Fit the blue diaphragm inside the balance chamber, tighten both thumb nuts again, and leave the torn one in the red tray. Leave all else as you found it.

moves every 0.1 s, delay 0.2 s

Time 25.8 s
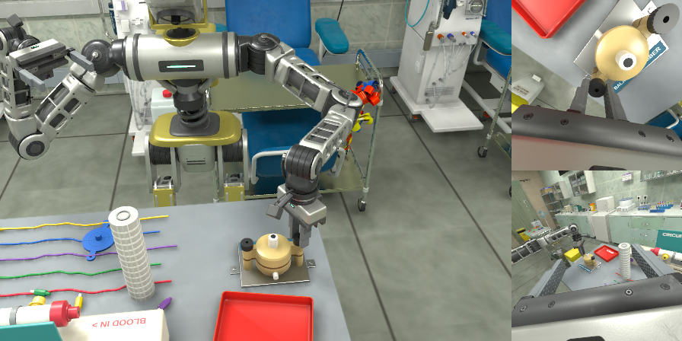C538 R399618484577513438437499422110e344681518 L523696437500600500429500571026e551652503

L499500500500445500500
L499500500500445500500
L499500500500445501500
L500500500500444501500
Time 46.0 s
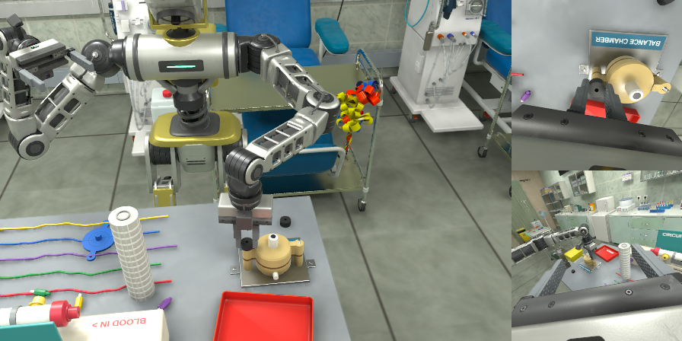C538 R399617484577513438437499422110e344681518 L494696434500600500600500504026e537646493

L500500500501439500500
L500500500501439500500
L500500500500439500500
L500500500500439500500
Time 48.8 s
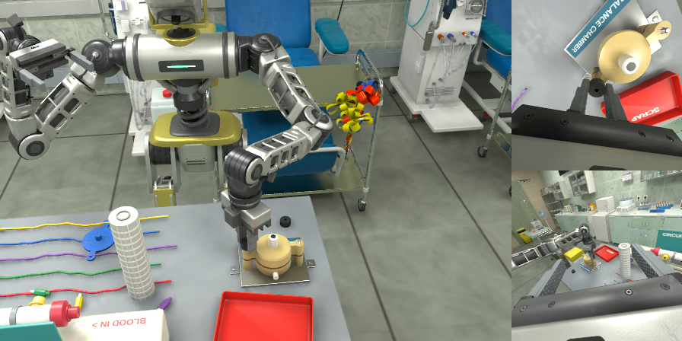C538 R399617484577513438437499422110e344681518 L494696434500600500563500422026e533658493

L500500500499549500500
L500499500500559500500
L500499500500561500500
L500500500500561500500
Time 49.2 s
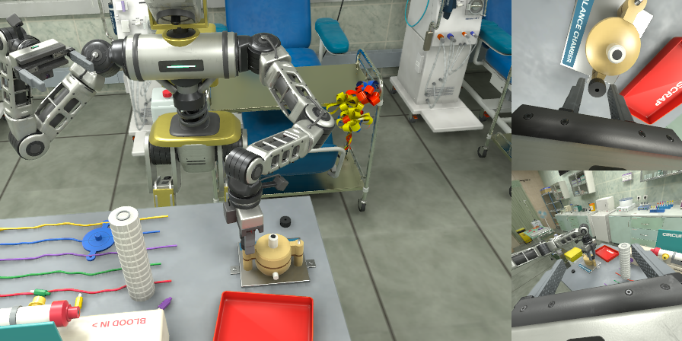C538 R399617484577513438437499422110e344681518 L494696434500600500516500401039e534657493

L500500500500561500500
L500500500500560500500
L500500500500560500500
L501500500499561500500
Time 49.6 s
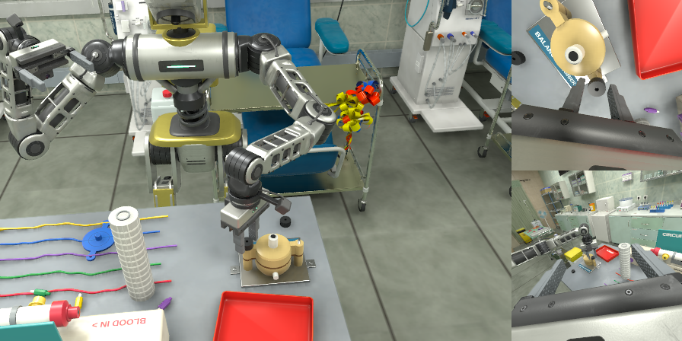C538 R399617484577513438437499422110e344681518 L494696434500600500425500434039e535653493

L500500500499561500500
L500500500500561500500
L500500500500560500500e500499500
L500500500500560500500
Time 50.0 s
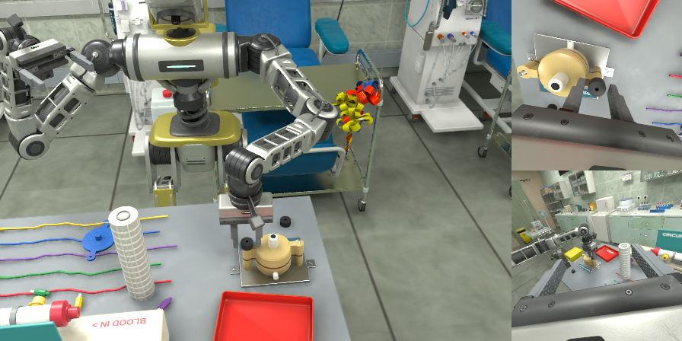C538 R399617484577513438437499422110e344681518 L494696434500600500400500506039e536651493

L500500500500561500500
L500499500500561500500
L500500500500560500500
L500500500500560500500
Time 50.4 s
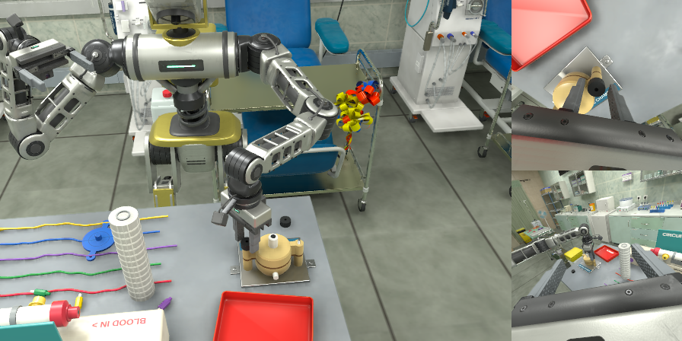C538 R399617484577513438437499422110e344681518 L494696434500600500451500587039e536650493

L500500500500561500500
L500500500500561500500
L500500500500561500500
L500500500500561500500
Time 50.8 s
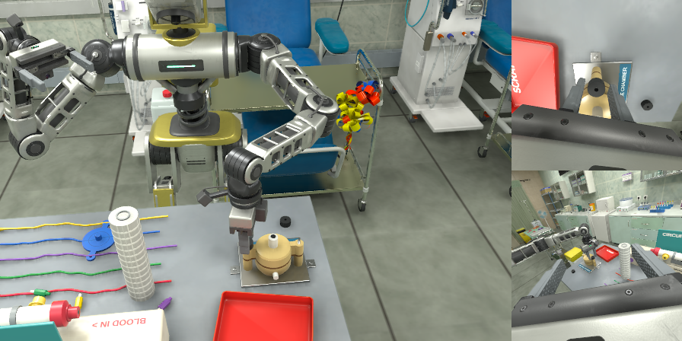C538 R399617484577513438437499422110e344681518 L494696434500600500527500596039e536648492

L500500500500556500461
L500500500500536500500
hold
hold
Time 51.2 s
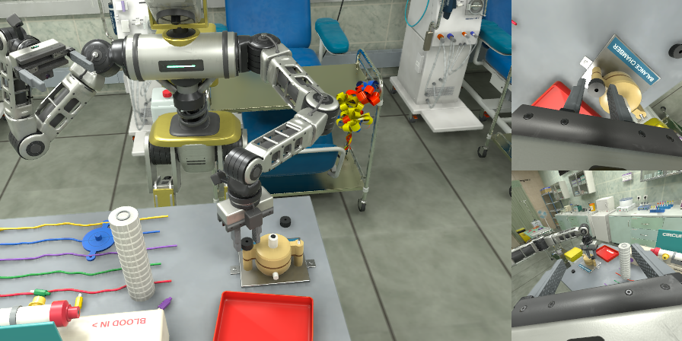C538 R399617484577513438437499422110e344681518 L494696434500600500591500542026e536647492

hold
hold
L500500500500477500500
L500500500500454500500
L500500500500445500500
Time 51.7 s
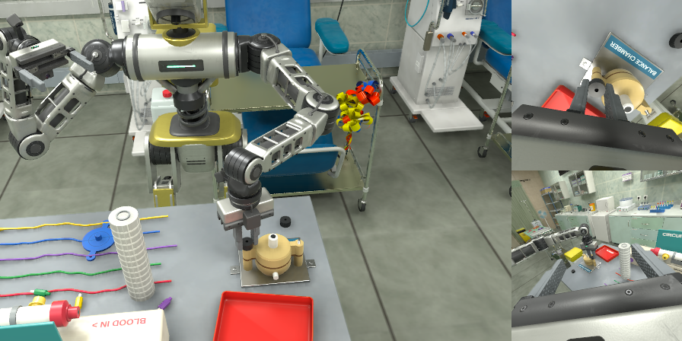C538 R399617484577513438437499422110e344681518 L494696434500600500586500552026e536647492

L500500500500444500500
L501500500500443500500
L501500500500444500500
L501500500500444500500
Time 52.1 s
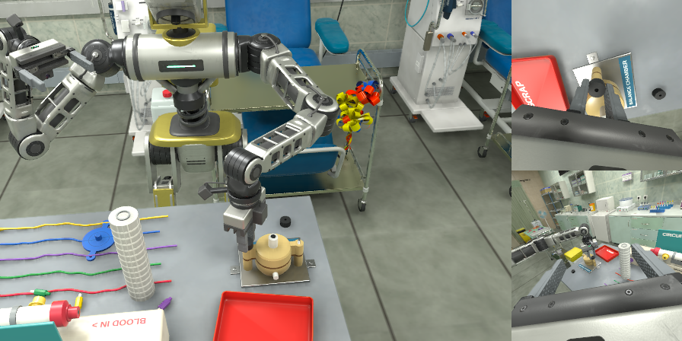C538 R399617484577513438437499422110e344681518 L494696434500600500531500595026e536648492

L501500500500443500500
L501500500500443500500e499508501
L501499501500444500500
L500499501500444500500
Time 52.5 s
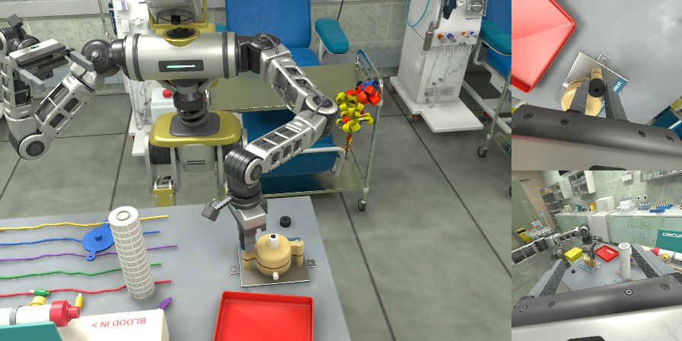C538 R399617484577513438437499422110e344681518 L494696434500600500441500581026e535650492

L500499501500444500500
L500499501500444500500
L500499501500444500500
L500500501500444500500
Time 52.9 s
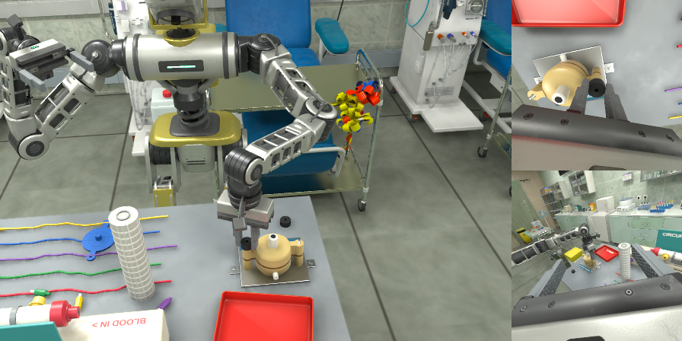C538 R399617484577514438437499422110e344681518 L494696434500600500402500522026e535651493

L500500501500444500500
L500500501500444500500
L500500501501444500500
L499500501501444500500
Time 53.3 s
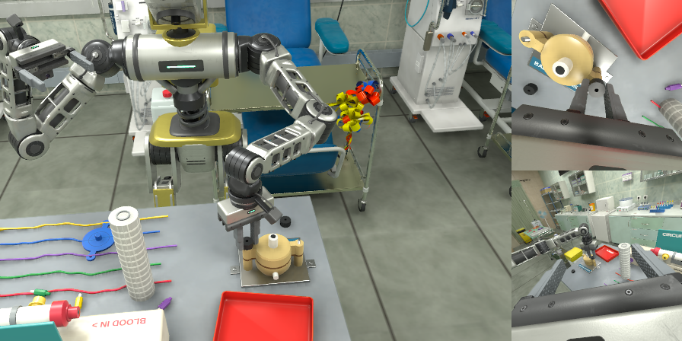C538 R399617484577513438437499422110e344681518 L494696434500600499424500435026e535654493

L499500500500443500500
L499499500500443500500
L500498500500444501500
L500497500500444501500
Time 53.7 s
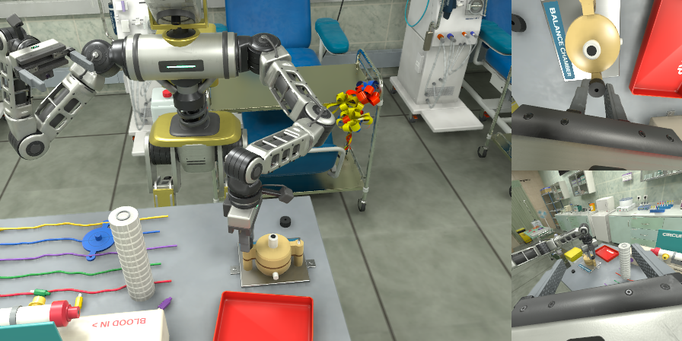C538 R399617484577513438437499422110e344681518 L494696434500600500498500400026e534655493

L500497500500447500500
L500498500500466500500
L500500500500487500500
hold
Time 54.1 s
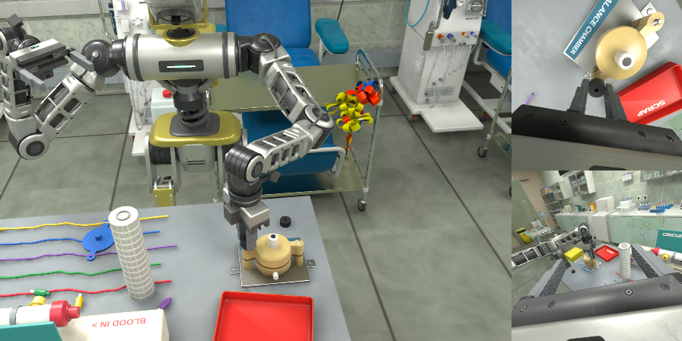C538 R399617484577513438437499422110e344681518 L494695434500600500563500422026e533657493

hold
L499494500500505500500
L496488501500510500500
L485487503500518500500
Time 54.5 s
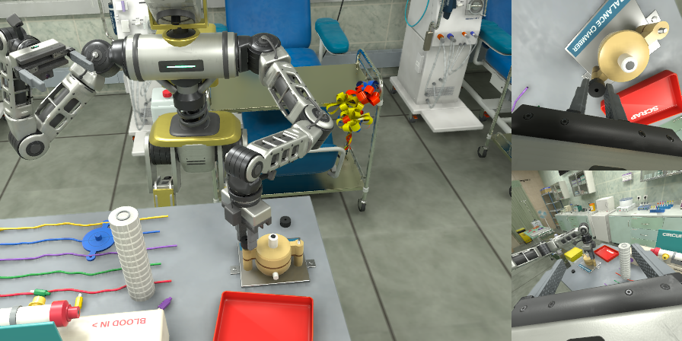C538 R399617484577513438437499422110e344681518 L494694434500600500562500422026e533657493

L472491506500524500500
L461497509500527500500
L457504510500528500500e481496493
L462520508500529500500e483501495
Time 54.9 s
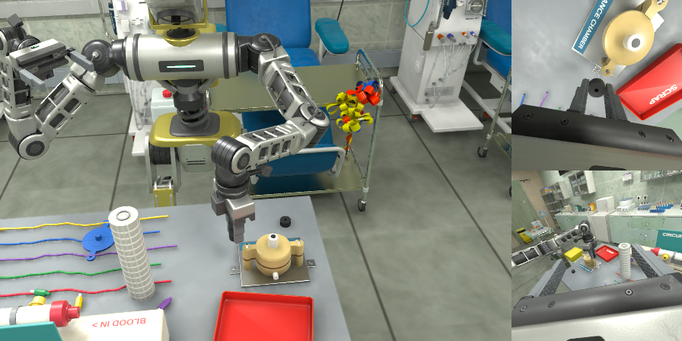C538 R399617484577513438437499422110e344681518 L483690437500600500534500406026e528654490

L472534506500529500500
L483544504500528500500
L492545502500528500500
L497536500500528501500
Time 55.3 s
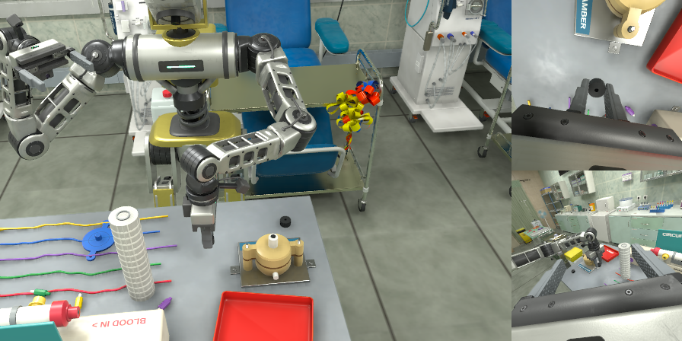C538 R399617484577513438437499422110e344681518 L471703439500600500492500400026e522658489

L499524500500526501500
L500514500499520500500
L500508500499514500519
L500504500500507500500
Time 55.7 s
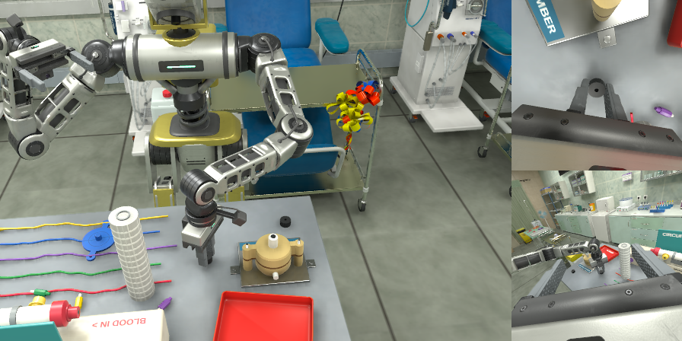C538 R399617484577513438437499422110e344681518 L470715440500600500457500410026e521662490

hold
L500500500
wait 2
L500491500
L501480500500501500500
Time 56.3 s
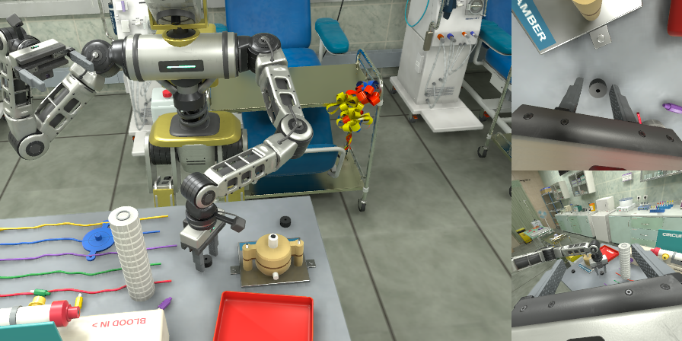C538 R399617484577513438437499422110e344681518 L470716440500600500451500413045e521662490

L503465499497506500500
L507454498494512499500
L517450497489522497500
L528454495485531496500
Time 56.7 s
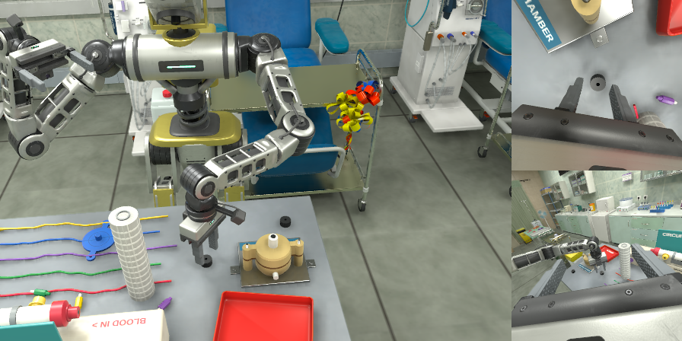C538 R399617484577513438437499422110e344681518 L471705439500600497446497416045e525656490

L542466494482535493500
L552480494482536490500
L557492494482536488500
L556499494483533487500
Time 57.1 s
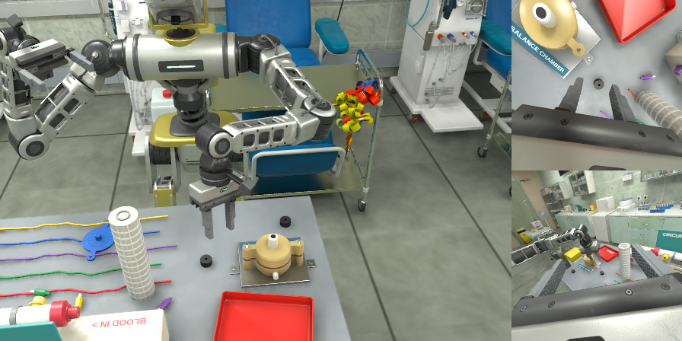C538 R399617484577513438437499422110e344681518 L485688437501596473414487450045e543649496

L545505496487525488500
L532510497492516491500
L516516498496508495500
L506521499
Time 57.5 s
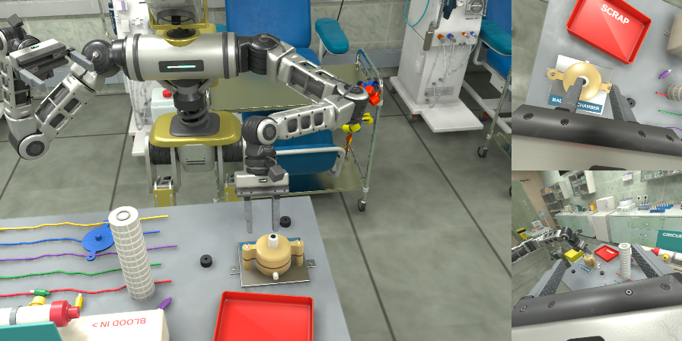C538 R399617484577513438437499422110e344681518 L506688435501588452400498493045e559649510

L500517500
L500510500500500500460
L500504500500500500460
L500501500500500500460
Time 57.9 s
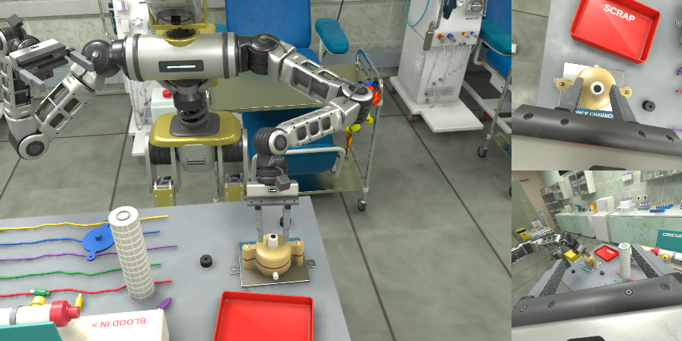C538 R399617484577513438437499422110e344681518 L509695435502587450400500497045e560652511

hold
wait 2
L500495500
L500489500
L500484500
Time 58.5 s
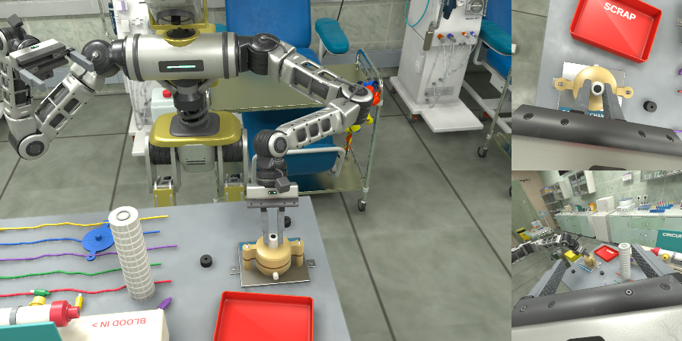C538 R399617484577513438437499422110e344681518 L509695435502587450400500497020e560652511

L500482500
L500482500
L499483501
L495484506
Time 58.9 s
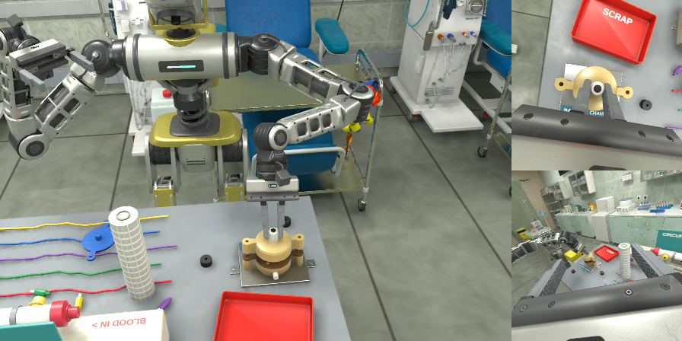C538 R399617484577513438437499422110e344681518 L509689435502587450400500497020e560649511

L490485514
L481489527
L473493539
L468499546
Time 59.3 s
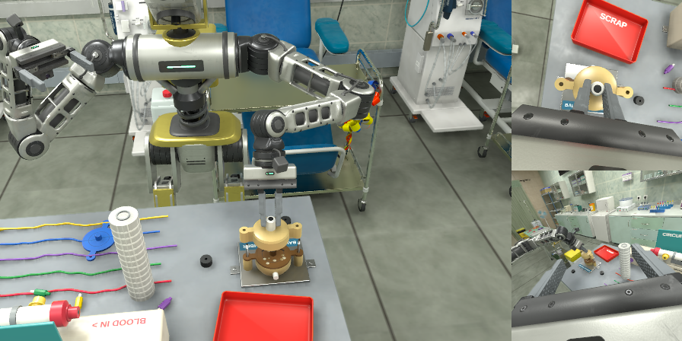C538 R399617484577513438437499422110e344681518 L506682439502587450400500497020e560647511

L467505547
L470517542e492506492
L475529535
L483540524
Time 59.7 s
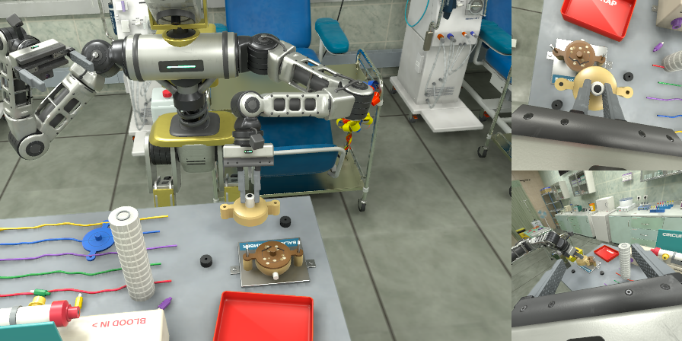C538 R399617484577513438437499422110e344681518 L494682456502586450400500497020e559648509

L490546515
L495540507
L498529503
L500517500
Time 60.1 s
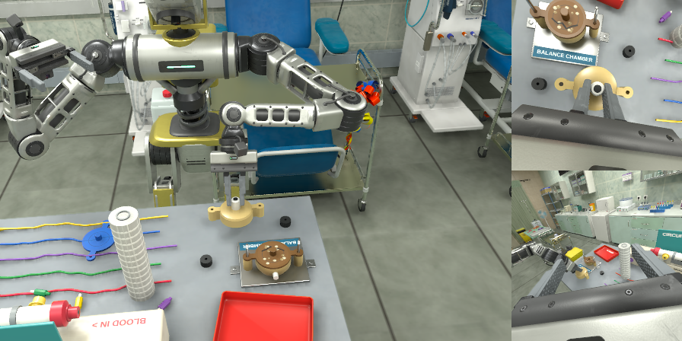C538 R399617484577513438437499422110e344681518 L486700467502587450400500497020e556658508

L501510500500500500517
hold
hold
hold
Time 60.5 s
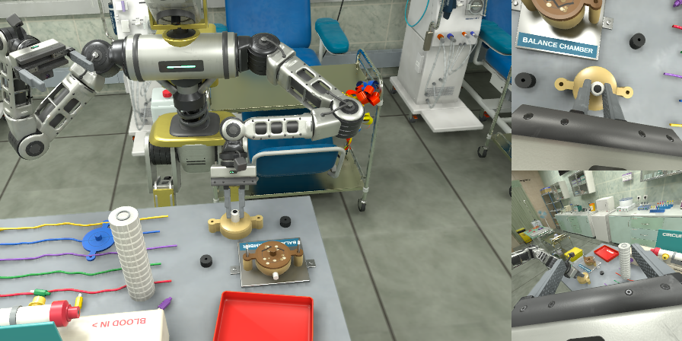C538 R399617484577513438437499422110e344681518 L486707467502587450400500497037e556660509

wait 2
L500492500
L500483499
L502475497
L506471492
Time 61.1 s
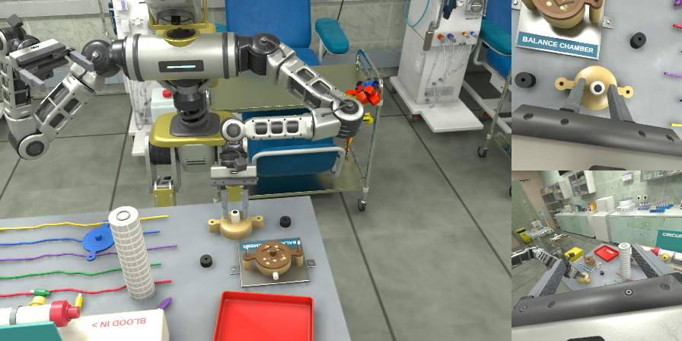C538 R399617484577513438437499422110e344681518 L486706467502587450400500497037e556660509

L514474479e508481502
L523482466499499500500
L530490457498499500500
L533496454497500500500
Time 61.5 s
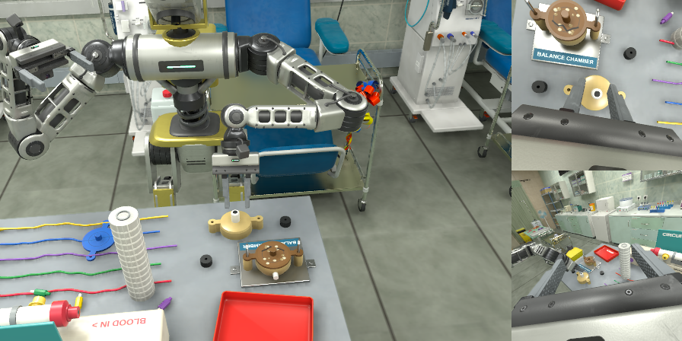C538 R399617484577513438437499422110e344681518 L490694461502587450400500497037e559652510

L533500454
L530504458498500500500
L521510470498500500500
L513515482
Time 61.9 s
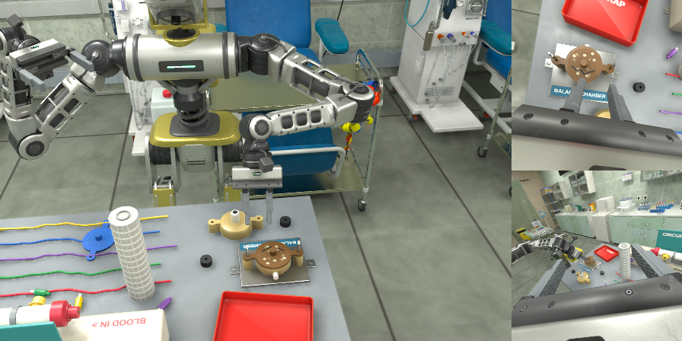C538 R399617484577513438437499422110e344681518 L504692442502585448400500497037e561651513

L505520492499500500500
L501522498
L500518500
L500511500
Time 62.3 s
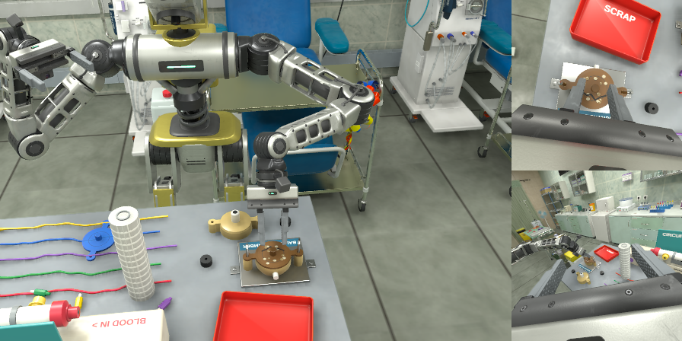C538 R399617484577513438437499422110e344681518 L509699435502584446400500497037e561654513

hold
hold
hold
L500500500500500500463
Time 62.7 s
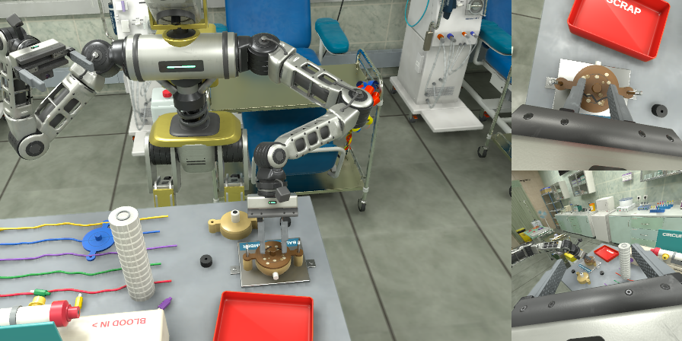C538 R399617484577513438437499422110e344681518 L509703435502584446400500497037e561655513

hold
hold
hold
hold
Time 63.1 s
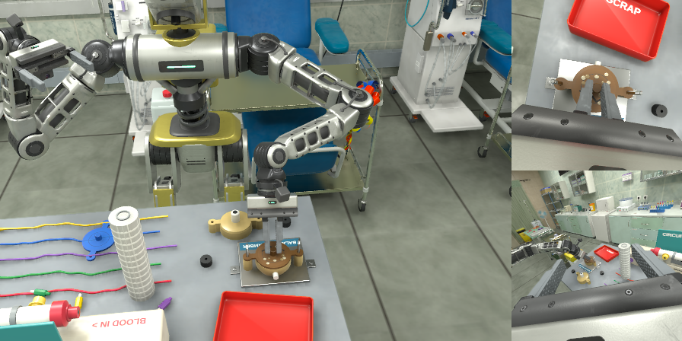C538 R399617484577513438437499422110e344681518 L509703435502584446400500497014e561655513

L500499500
L500497500
L500496500
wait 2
L500500500
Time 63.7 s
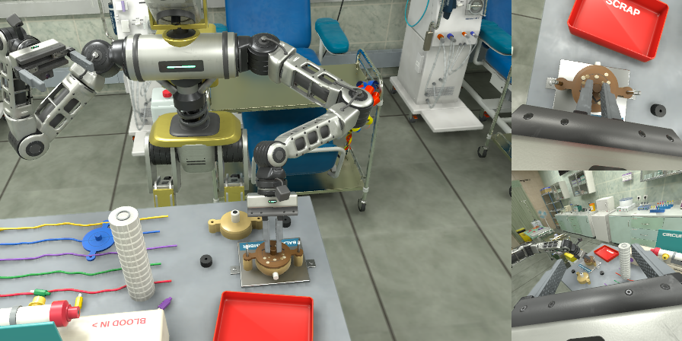C538 R399617484577513438437499422110e344681518 L509702435502584446400500497014e561655513

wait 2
L499498500
L498497500
L500496500
L501496501
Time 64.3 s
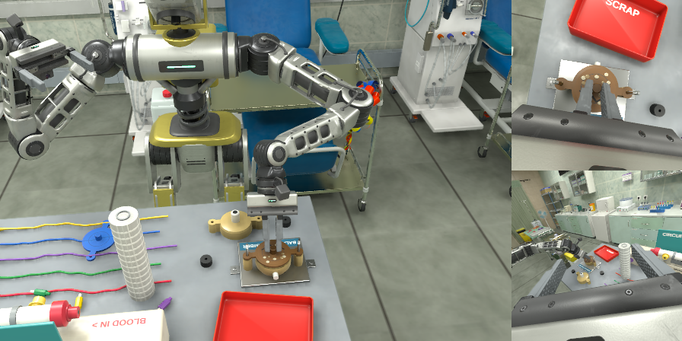C538 R399617484577513438437499422110e344681518 L508701435502584446400500496015e561655513

L500496500
L499497500
L500497500e500496499
L501496500e502496501
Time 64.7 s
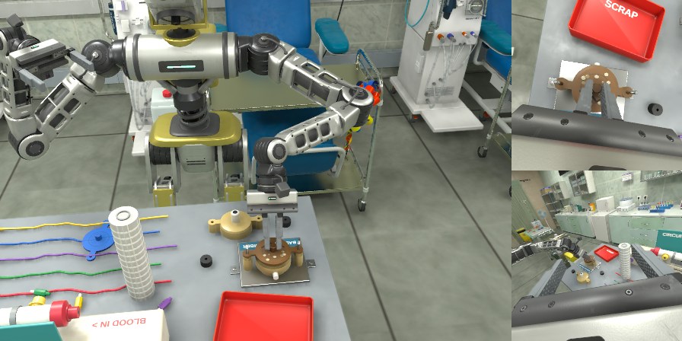C538 R399617484577513438437499422110e344681518 L508700435502584446400500496015e561654513

L500496500e501496500
L498497500
L498498500
hold
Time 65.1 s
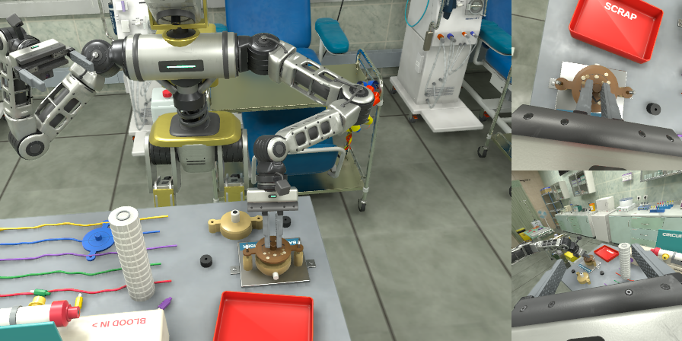C538 R399617484577513438437499422110e344681518 L508698435502584446400500496015e561653513

hold
L500498500
L501497500
L500496500
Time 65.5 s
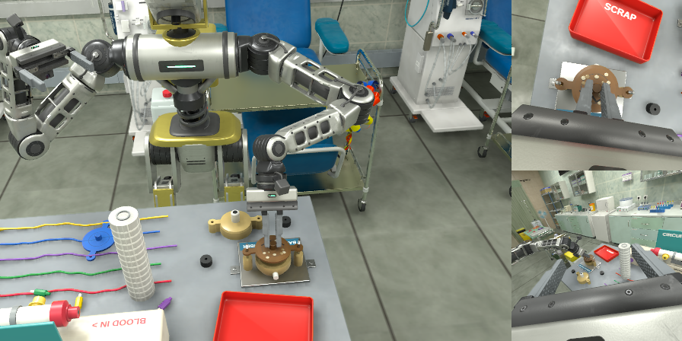C538 R399617484577513438437499422110e344681518 L508698435502584446400500496015e561653513

L499496500
L500496500
L501496500
L500496500
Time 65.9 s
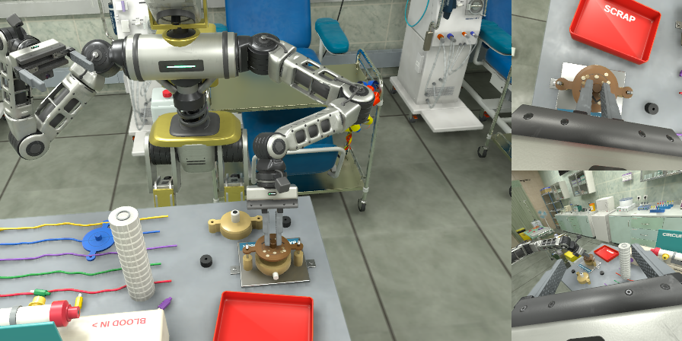C538 R399617484577513438437499422110e344681518 L508697435502584446400500497015e561652513

L499497500
hold
L499499500
hold
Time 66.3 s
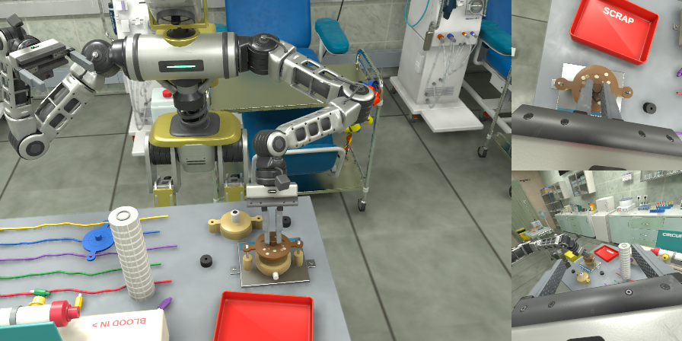C538 R399617484577513438437499422110e344681518 L508695435502584446400500496015e561652513

hold
L500499500
L501497501
L500496501
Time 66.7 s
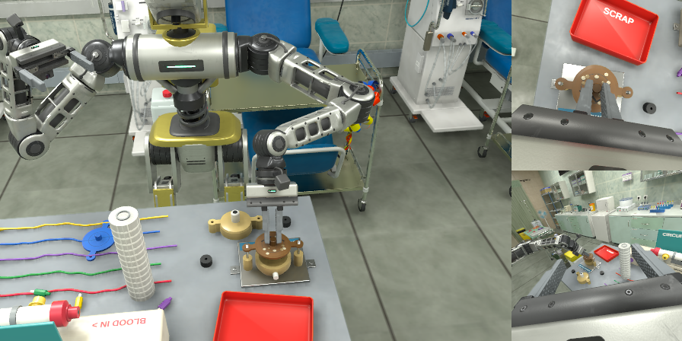C538 R399617484577513438437499422110e344681518 L508695435502584446400500496015e561651513

L499496500
L500497500
L501496500
L500496500
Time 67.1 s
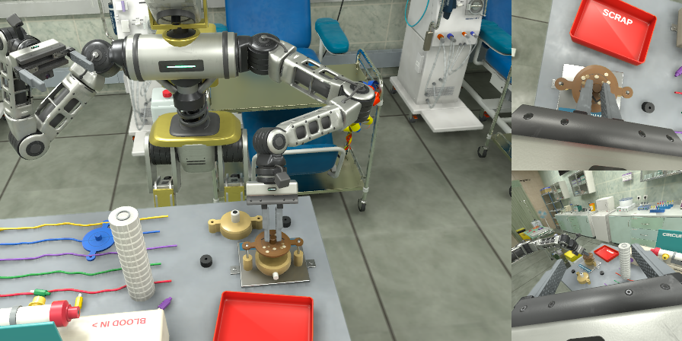C538 R399617484577513438437499422110e344681518 L508694435502584446400500497015e561651513

L499496500
L499496500
L500495500
L500496500
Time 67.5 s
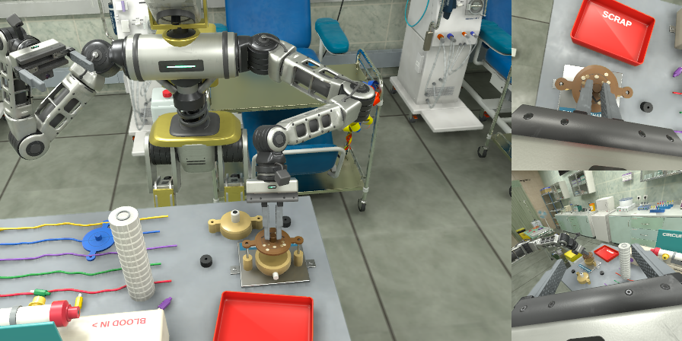C538 R399617484577513438437499422110e344681518 L508692435502584446400500496015e561650512

hold
hold
hold
hold
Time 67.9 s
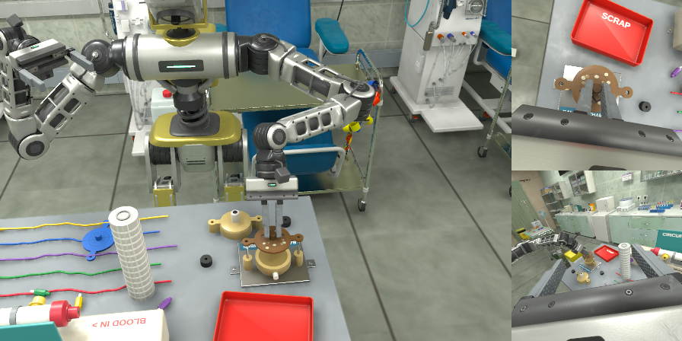C538 R399617484577513438437499422110e344681518 L508691435502584446400500497015e561650512

L499496495
L498492487
L495492472
L493495458
L492498447
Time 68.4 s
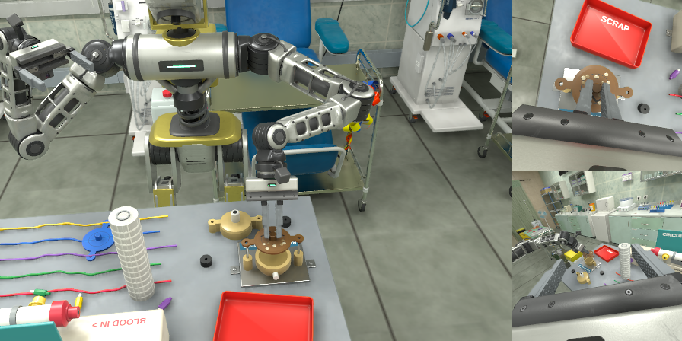C538 R399617484577513438437499422110e344681518 L508689431502584446400500497015e558649509

L491501442
L491507443
L491514447
L494523460
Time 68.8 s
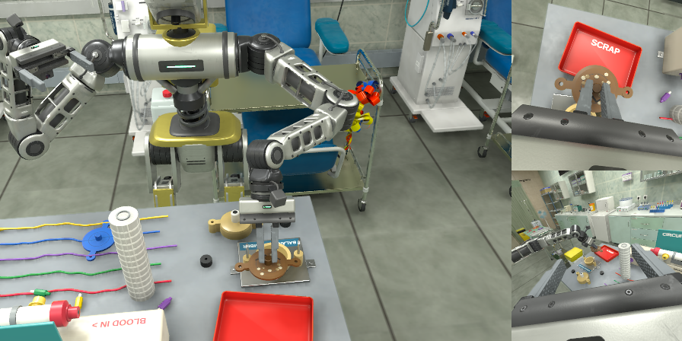C538 R399617484577514438437499422110e344681518 L504689409502585447400500497015e542649496

L496529474
L499527487
L500519496
L500510500
